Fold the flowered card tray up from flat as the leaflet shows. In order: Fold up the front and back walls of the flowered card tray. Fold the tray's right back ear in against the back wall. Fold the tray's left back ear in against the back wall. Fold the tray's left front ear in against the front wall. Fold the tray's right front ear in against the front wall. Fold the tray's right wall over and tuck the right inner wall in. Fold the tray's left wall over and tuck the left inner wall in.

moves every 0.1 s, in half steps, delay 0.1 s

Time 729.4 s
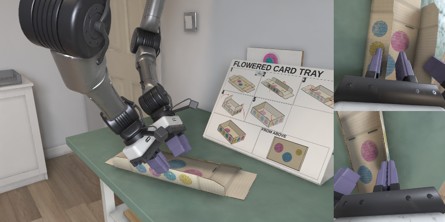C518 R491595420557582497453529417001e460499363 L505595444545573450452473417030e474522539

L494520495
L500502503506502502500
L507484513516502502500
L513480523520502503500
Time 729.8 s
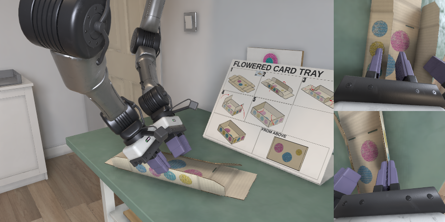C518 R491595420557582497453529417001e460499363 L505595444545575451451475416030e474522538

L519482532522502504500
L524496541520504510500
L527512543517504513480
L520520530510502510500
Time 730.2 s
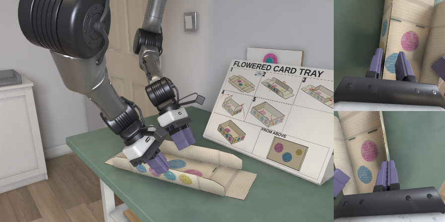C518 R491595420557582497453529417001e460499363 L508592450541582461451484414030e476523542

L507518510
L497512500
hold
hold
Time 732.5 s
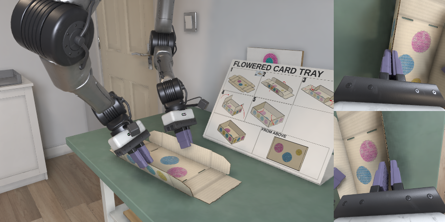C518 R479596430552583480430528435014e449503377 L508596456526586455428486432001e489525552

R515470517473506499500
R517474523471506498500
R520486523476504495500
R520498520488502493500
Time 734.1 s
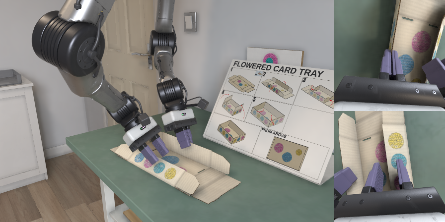C518 R488595438557575467429525434030e450510390 L508596457525586456427487433001e490525552

R473478472497498520500
R469486469494500508500
R469492471491502498500
R476496482
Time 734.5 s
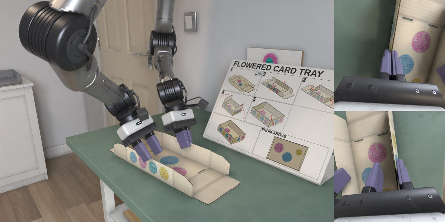C518 R484591434550580466428516433030e449506384 L508596456525586455427486433001e490525552

hold
R501500498500500497500
hold
R500500500500500500500
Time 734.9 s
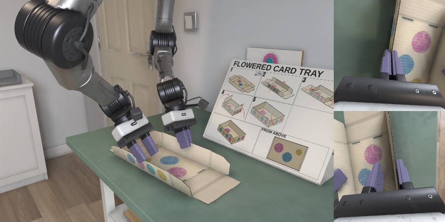C518 R481591431551578463428516433030e447505383 L508596456525586455427486433001e490525552

hold
hold
R487478507
R471458515498500499500
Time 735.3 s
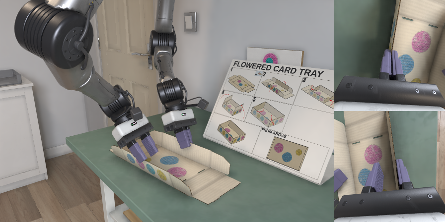C518 R481590431551578463428516433030e447505383 L508596456525586455427486433001e490525552

R441458531495500496500
R423474542490502493500
R407486552489502492500
R406494551489502492500
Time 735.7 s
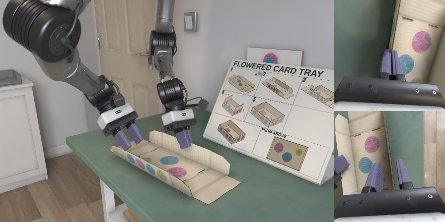C518 R468583438553574460428515433030e441502387 L508596456525586455427486433001e490525552

R407502550489502492500
R411514548489502492500
R422538543489502492500
R437560533490504493500
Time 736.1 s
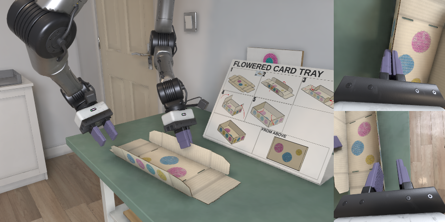C518 R451584447557568454428514432030e434502404 L508596456525586455427486433001e490525552

R465572519494502495500
R488568506
R500544497
R501518498
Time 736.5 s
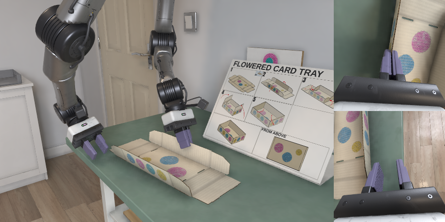C518 R443598452560563450428514432030e438507424 L508596456525586455427486433001e490525552

hold
hold
hold
hold
R514500511500500500508
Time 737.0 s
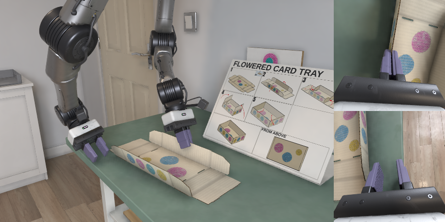C518 R443599452559564450428514432030e439508426 L508596456525586455427486433001e490525552

R529500522500500500512
R538500529
R536500525
R539498515
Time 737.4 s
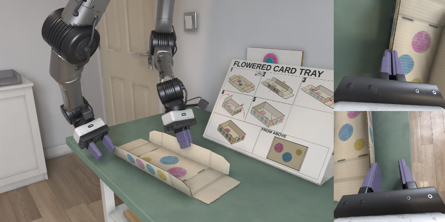C518 R447598455559564450428514432042e440509427 L508596456525586455427486433001e490525552

R545496504
R547494488
R544496478500500500491
R538496476
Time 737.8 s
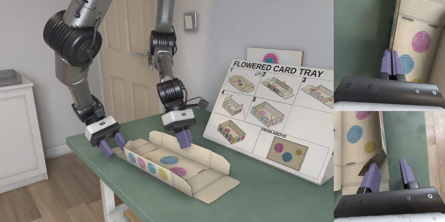C518 R456598457559564450428514433042e442510423 L508596456525586455427486433001e490525552

R534498478498500499480
R527500481
R522500484
R513500490
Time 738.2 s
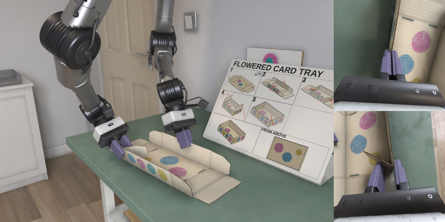C518 R463597452559563450428514432022e443511417 L508596456525586455427486433001e489525552

R501500498500500500514
R481500515
R465496529
R471474525e488492506
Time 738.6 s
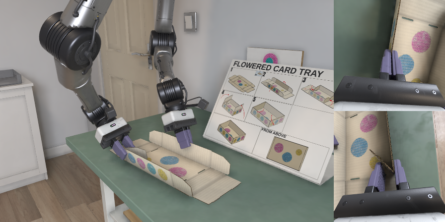C518 R463597452559563450428514432022e443511417 L508596456525586455427486433001e489525552

R492450504502500501508e481484468
R513440473505500504500e477478427
R528442451508498509500
R541458433513498513500
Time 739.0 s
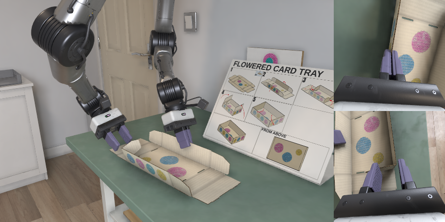C518 R461589453558565451427514433036e439507412 L508596457525586455427486433001e490525552

R547474422516496515500
R550488418518496516500
R550494418518496516500
R549498419518496516500
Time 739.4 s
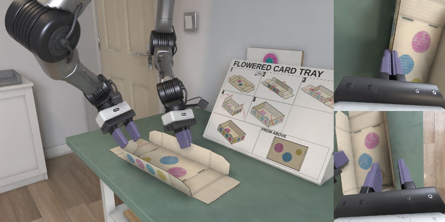C518 R469583438551576460427513433034e440502389 L508596456525586455427486433001e490525552

R549500419519496517497
R549504419519496517500
R549506419519496517500
R549508419519496517500
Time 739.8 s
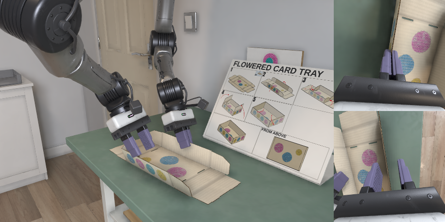C518 R480583421542586472427513433034e448496369 L508596456525586455427486433001e490525552

R548510418519496517500e567460415
R546518420519496517500e570462425
R545526424518498516500
R540544435515498514500
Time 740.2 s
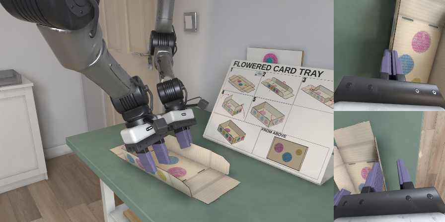C518 R489586405532594486428514432031e461488352 L508596456525586455427486433001e490525552

R529558449512498511500
R516566469
R508558489503500502507
R513532513
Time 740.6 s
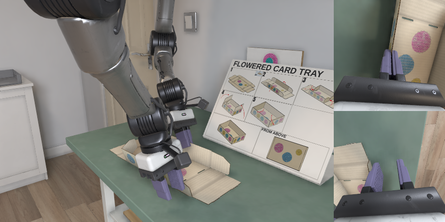C518 R496596394524597494427514433031e469488348 L508596456525586455427486433001e490525552

R525504527500500500511
R530490533
R527488533
R518488539
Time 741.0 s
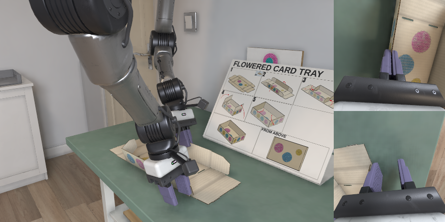C518 R500600398524597494427514433039e470492351 L508596456525586455427486433001e490525552

R504490544
R492494547
R483496545500500500491
R481498541
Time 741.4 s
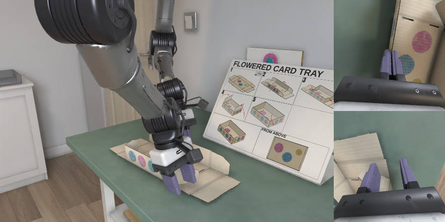C518 R502598406524597494427514433042e470496354 L508596456525586455427486433001e490525552

R480498535500500500480
R483498529
R485500523
R492500514
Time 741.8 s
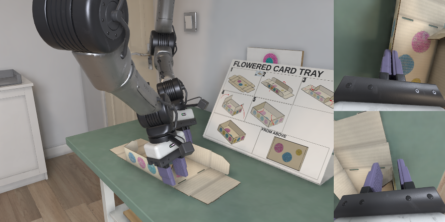C518 R498597413524597494427514433034e467498358 L508596456525586455427486433001e490525552

R499500502500500500514
R513500480
R526500462
R525500467
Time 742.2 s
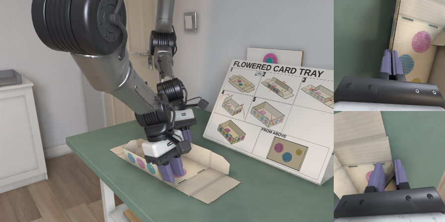C518 R497597415524597494427514433023e467499358 L508596456525586455427486433001e490525552

hold
hold
hold
hold
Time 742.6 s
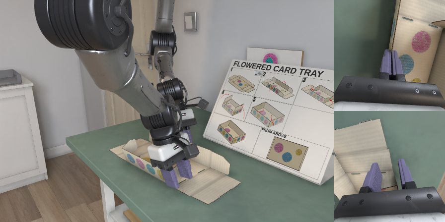C518 R501597410524597494427514433036e469497356 L508596456525586455427486433001e490525552

hold
hold
R500472500498500496500 L500500500500500500529
R495446504494502491503
R476434515489504482500
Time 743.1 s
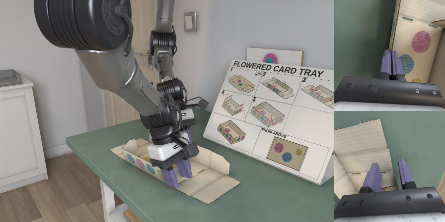C518 R501597410524597494427514433036e469496355 L508596456525586455427486433001e490525552

R457442533486506472500
R436466547484506468500
R431492551486506469500 L500496500
R447520540488504476500 L501476498
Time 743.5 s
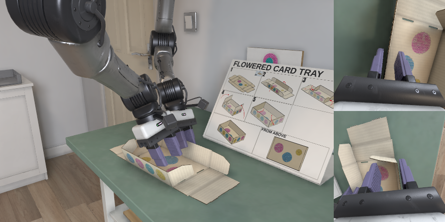C518 R493584416540590485428521434039e458494359 L508596456525586455427486433030e490525552

R469540524494504485485 L508454496
R492548511498502493500 L529446485505500504500e515502497
R502544507500500497461 L553452473508502509500e538508476
R508532503 L573466460512502511500
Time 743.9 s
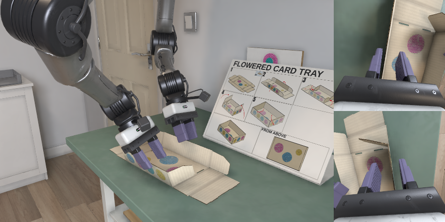C518 R485591422550584479429526435039e451499370 L510588456524587456427486433030e491525553

R505520504 L580482458513502513503
R500508503 L580496458513502513500
L580504458513504513500
L582514459515504514500e566498430
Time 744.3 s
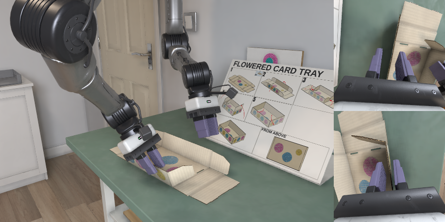C518 R486596422551583479429526434014e452502373 L526584447516592464428486433030e504527543

L576526460515502514500
L559546469513502513500
L540564480511502508500
L522568491506502505500
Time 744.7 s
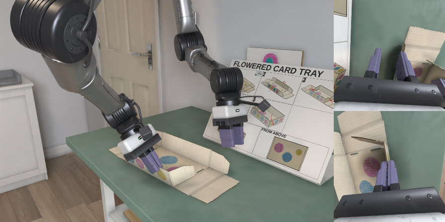C518 R486596422551583479429526434001e452502373 L541589439507596473427486433033e517526529

L508560496
L502536501
hold
hold
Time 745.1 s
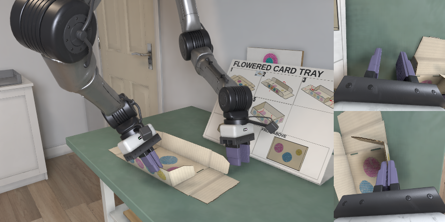C518 R486596422551583479429526434001e452502373 L544601438504597475427486433033e520524521

hold
L496500505500498500500
L491500506500498500505
L479496494
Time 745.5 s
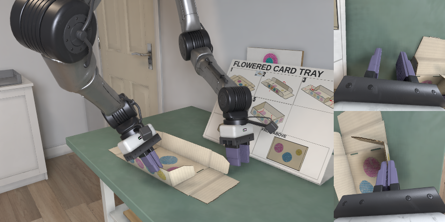C518 R486596422551583479429526434001e452502373 L543601439504597475428486432033e520525522

L471490478500500500509
L466486469
L464488475
L460490487
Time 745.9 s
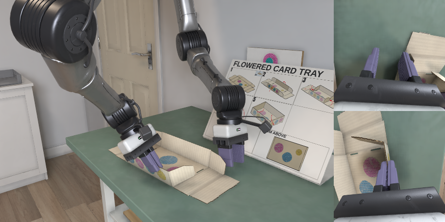C518 R486596423551583479429526434001e452502373 L538599434505597475428486432042e517525520

L456492499e468504506
L456494512e465506516
L455496519500500500491
L463498522
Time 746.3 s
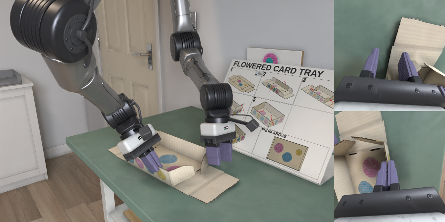C518 R486596423551584479429526434001e452502373 L529598435504597475428486432042e511525521

L466498522500500500480
L471500518
L477502517
L487500510
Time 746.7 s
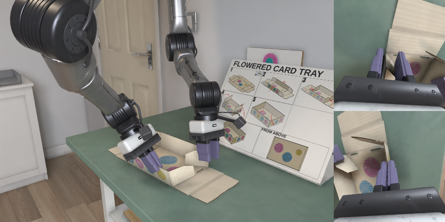C518 R486596423551584479430526434001e452502373 L522597439504597475428486432022e507526526

L499500502500500500514
L519500485
L535496471
L529470479
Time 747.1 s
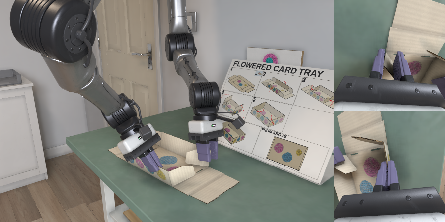C518 R486596423551583479429526434001e452502373 L522598439504597475428486432022e507526526

L503448502500500500512
L477444540495498496500
L460454565490498490500e457508593
L450470582484498485500e442502612
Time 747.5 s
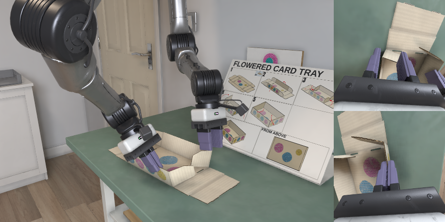C518 R487596422551583479429526434001e452502373 L523588440507596473428486432035e508527529

L446480587480496480500
L445488589479496479500
L443492588477496480500
L446496587477496480500
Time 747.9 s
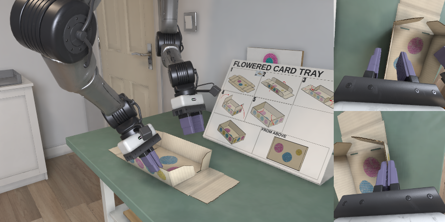C518 R486596423551583479429526434001e452502373 L512584458520590461428486432034e496526553

L445496589479496479497
L445500589479496479500
L446502587480496480500
L451508581481496483500e419444559
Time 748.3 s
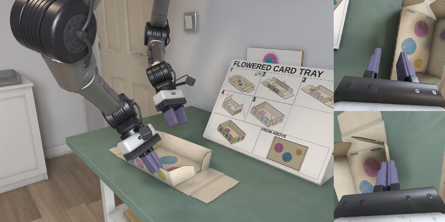C518 R486596423551583479429526434001e452502373 L501583476533579448428486432034e483517573

L456510574481496483500e407442540
L459522567484496485500e429454524
L461540561488498486500e475480516
L472554547488498489500e514504505
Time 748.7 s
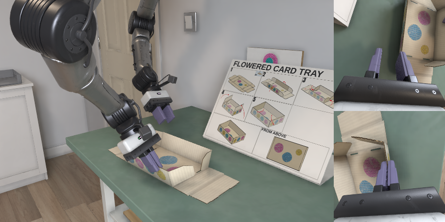C518 R486596423551583479429526434001e452502373 L492586491543568441428486432031e467506583

L485562526
L490556507497500498506
L484534485
L473512472500500500510
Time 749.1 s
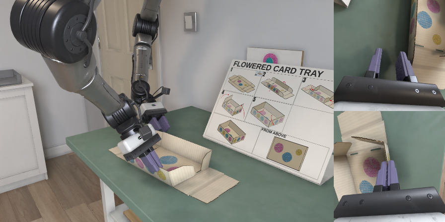C518 R486596423551583479429526434001e452502373 L488598496546563438428486432032e471509581

L470500467
L474498465
L485496461
L497494455
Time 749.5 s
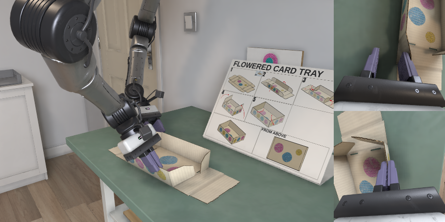C518 R486596423551583479429526434001e452502373 L483598490546563438428486432041e468511576

L512494454
L518496456500500500491
L520498460
L518498466500500500480
